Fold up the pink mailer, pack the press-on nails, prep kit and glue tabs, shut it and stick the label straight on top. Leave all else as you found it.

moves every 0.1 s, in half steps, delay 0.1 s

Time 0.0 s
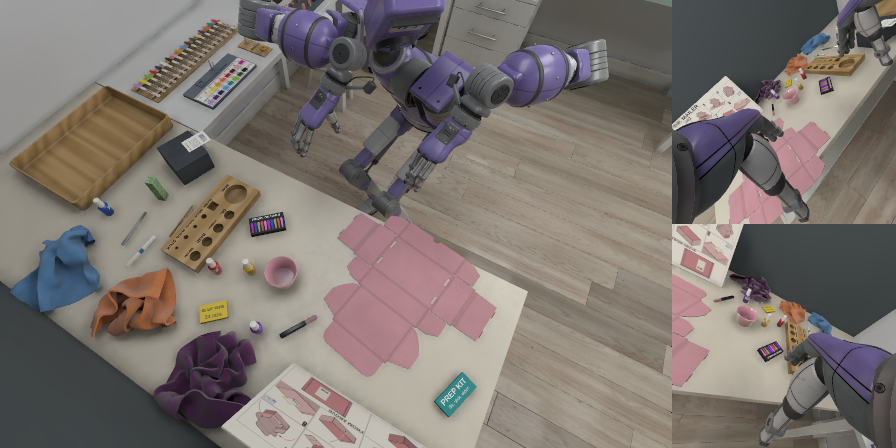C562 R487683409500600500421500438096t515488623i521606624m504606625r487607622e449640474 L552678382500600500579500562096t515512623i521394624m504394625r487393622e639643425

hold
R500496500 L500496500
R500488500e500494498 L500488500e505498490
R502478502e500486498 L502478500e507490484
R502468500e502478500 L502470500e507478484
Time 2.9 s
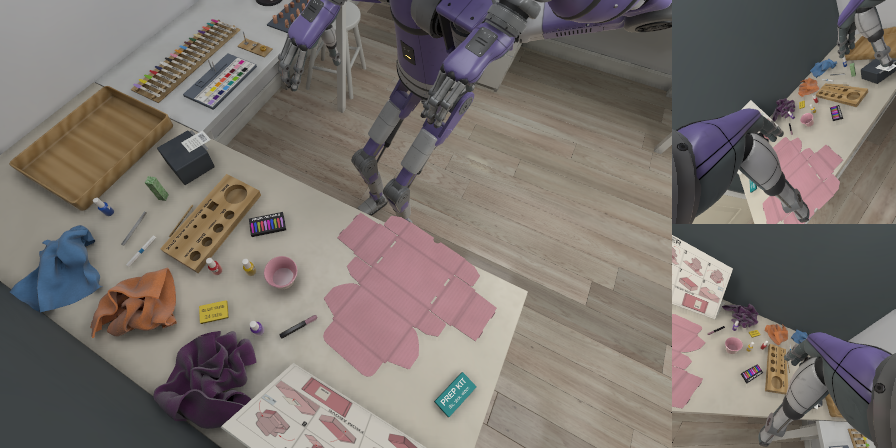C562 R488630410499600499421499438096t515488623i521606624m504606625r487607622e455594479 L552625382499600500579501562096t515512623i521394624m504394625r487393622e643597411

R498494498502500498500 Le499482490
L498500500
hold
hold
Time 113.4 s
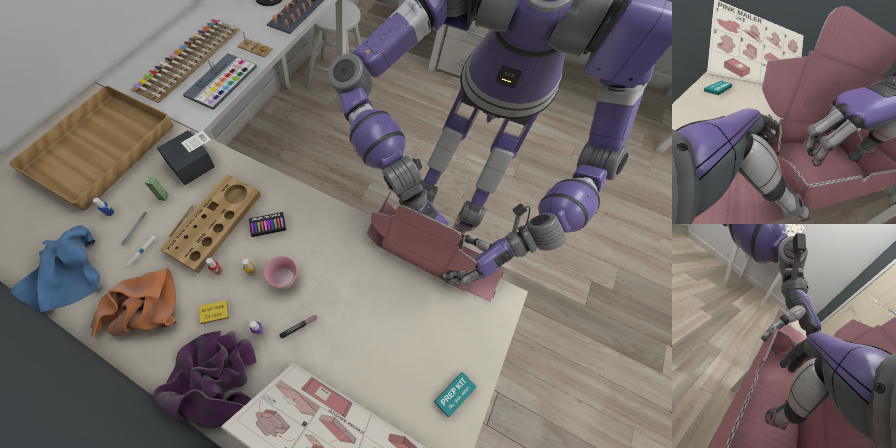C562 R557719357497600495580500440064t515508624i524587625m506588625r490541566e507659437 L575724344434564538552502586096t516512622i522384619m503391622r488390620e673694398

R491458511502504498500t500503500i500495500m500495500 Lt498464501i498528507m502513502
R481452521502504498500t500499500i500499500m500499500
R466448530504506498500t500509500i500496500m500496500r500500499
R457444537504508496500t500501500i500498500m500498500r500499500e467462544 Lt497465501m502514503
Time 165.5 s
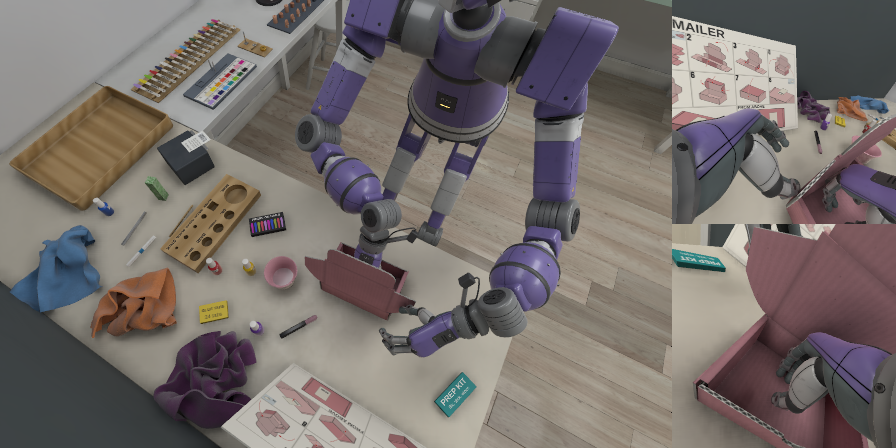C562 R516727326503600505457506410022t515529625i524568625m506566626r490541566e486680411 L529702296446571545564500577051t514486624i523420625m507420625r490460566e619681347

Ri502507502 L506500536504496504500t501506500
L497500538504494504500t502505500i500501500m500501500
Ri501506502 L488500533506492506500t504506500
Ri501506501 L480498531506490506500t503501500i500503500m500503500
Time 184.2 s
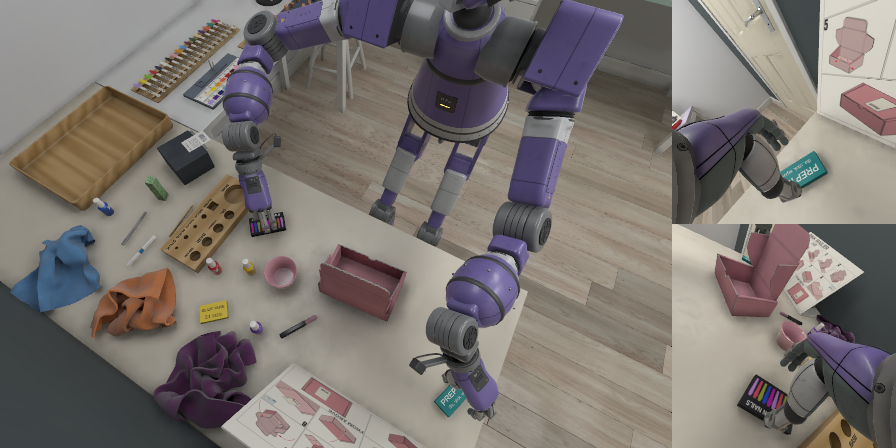C562 R451714373500600500521500402072t515503624i524590626m506591625r490540566e454649467 L561714261500600500436500577059t515490625i524416625m506416626r490460566e595671337

L500500500
hold
R502498502
hold
R500500500
hold
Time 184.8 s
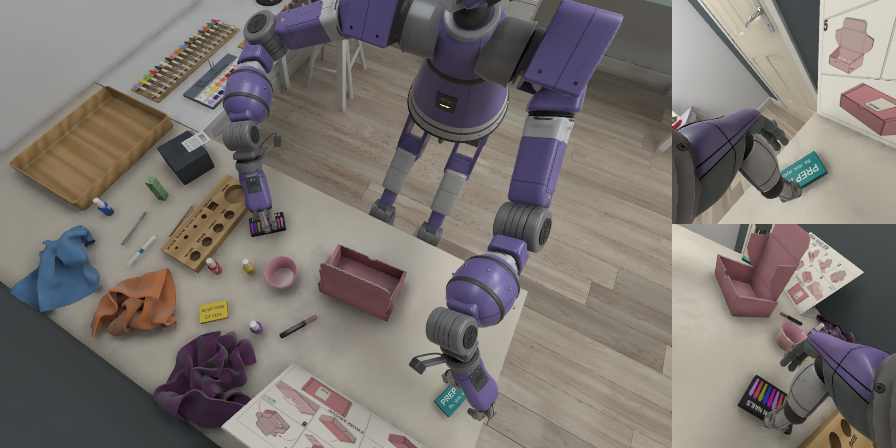C562 R451714373500600500521500402072t515503624i524590626m506591625r490540566e454649468 L561714261500600500436500577059t515490625i524416625m506416626r490460566e595671337

hold
R496528504
R490552505
R492552505
R494542504
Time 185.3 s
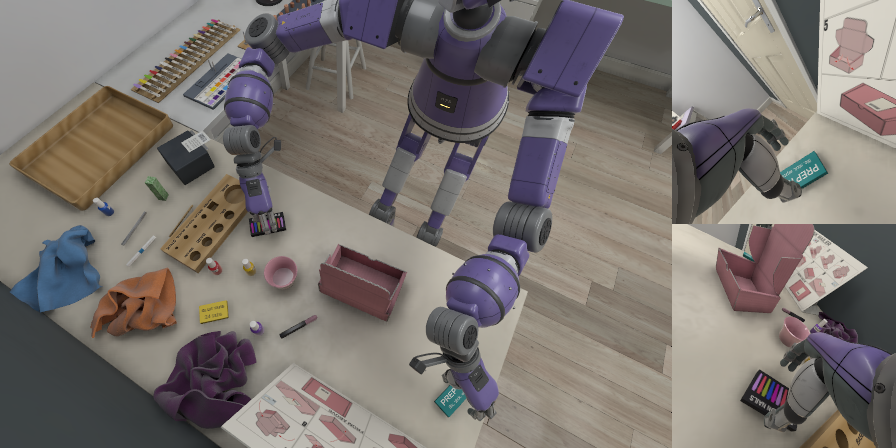C562 R450719374500600500521500402072t515503624i524590626m506591625r490540566e455652467 L561714261500600500436500577059t515490625i524416625m506416626r490460566e595671337

R498532502
R500524500
R502516500
hold
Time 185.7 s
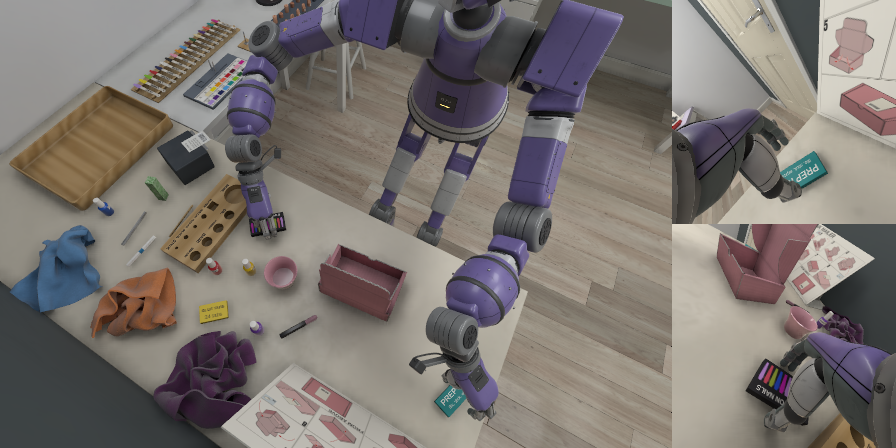C562 R449727374500600500521500402072t515503624i524590626m506591625r490540566e457655466 L561714261500600500436500577059t515490625i524416625m506416626r490460566e595671337

hold
Rt500503500i500499500m500497500
Rt500509500i500493500m500492500
Rt500512500i500489500m500488500
Rt500511500i500489500m500489500
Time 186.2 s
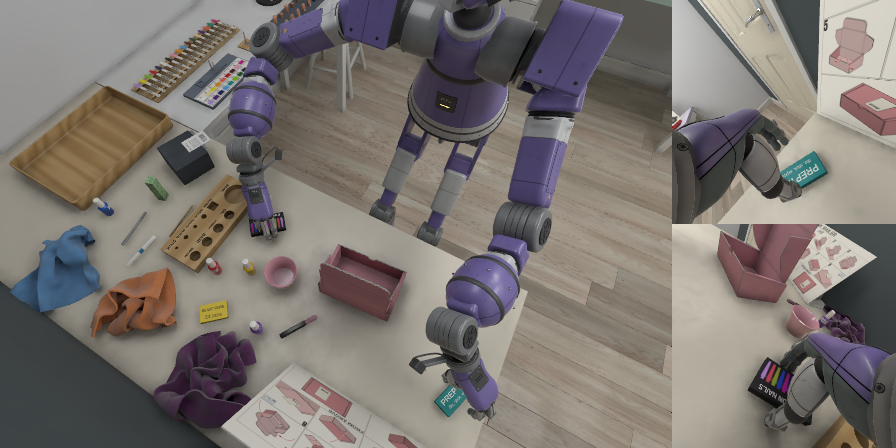C562 R449727374500600500521500402067t515506624i524588626m506588625r490540566e457656466 L561714261500600500436500577059t515490625i524416625m506416626r490460566e595671337

Rt500504500i500496500m500495500
Rt500499500m500499500
Rt500505499i499499499m500498499r500500499
Rt500509499i499497499m500497499r500500497
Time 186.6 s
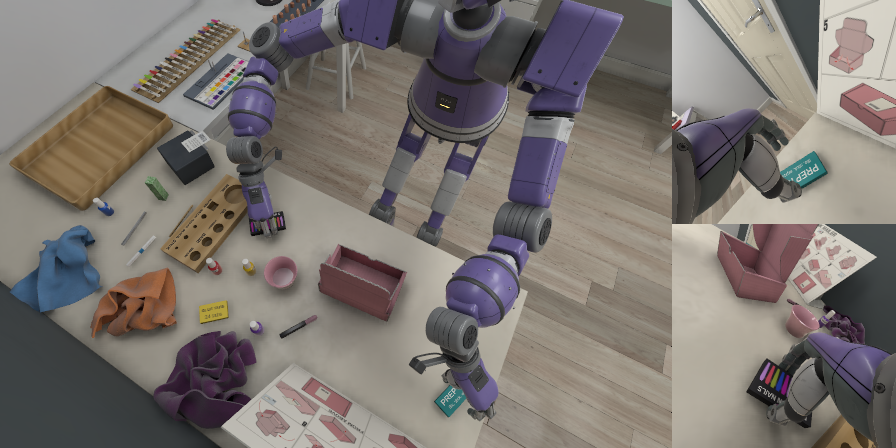C562 R449727374500600500521500402054t515511624i524581626m506580626r490540566e457656466 L561714261500600500436500577059t515490625i524416625m506416626r490460566e595671337

hold
Rt501509500i500495500m500495499r500500497
R500496500m500494499r500500497
R500476500
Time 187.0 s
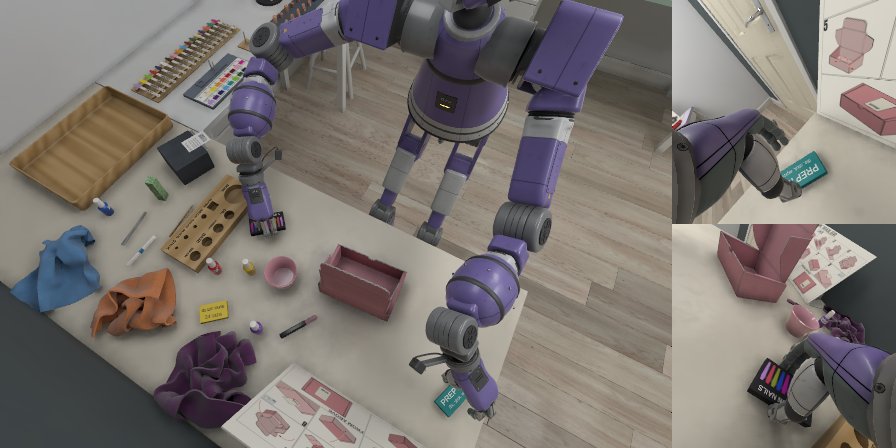C562 R449727374500600500521500402052t515513624i524580625m507580625r490540563e457656466 L561714261500600500436500577059t515490625i524416625m506416626r490460566e595671337

R500454500t500509499r500500497
R500444500
R500446500m500496499r500501497
R500468500
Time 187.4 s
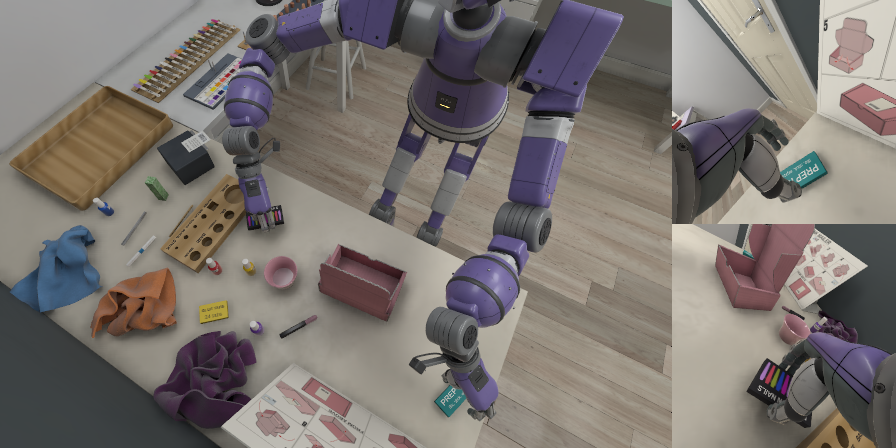C562 R449717374499600500521500402051t515513624i524580625m507579625r490540559e455651467 L561714261500600500436500577059t515490625i524416625m506416626r490460566e595671337

hold
Rr500501498
R500500500
R506498496500502500500
R539492481500510500500
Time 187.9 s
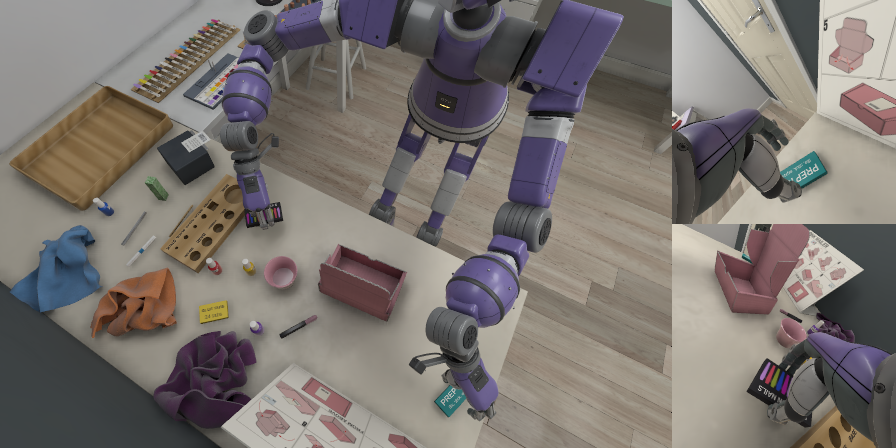C562 R449715374500600500521500402051t515513624i524580625m507580625r490542557e455649468 L561714261500600500436500577059t515490625i524416625m506416626r490460566e595671337

R572488465500518500500m499495499r500501499
R589486458500522500500
R589484456500524500500
R589484454500526498500
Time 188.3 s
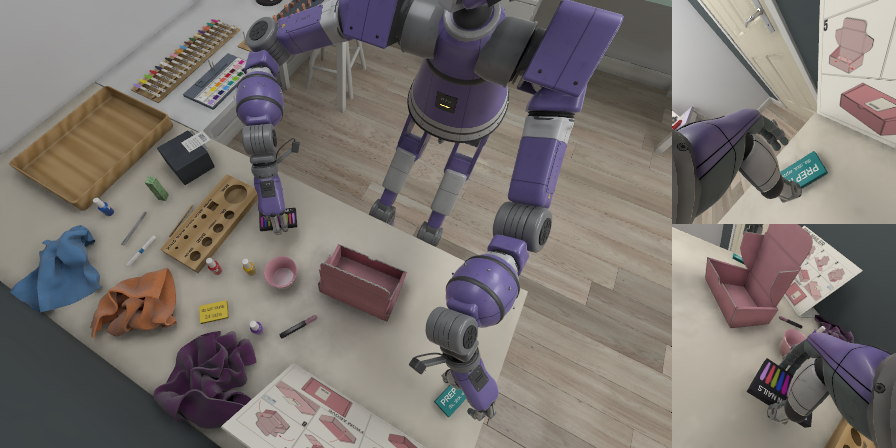C562 R462713368500600500510500400051t515513624i524580625m506580625r490543556e456653465 L561714261500600500436500577059t515490625i524416625m506416626r490460566e595671337

R587484456500526500500
R589484454498524500500
R589482454498524500500
R587484456500524500500e539558418
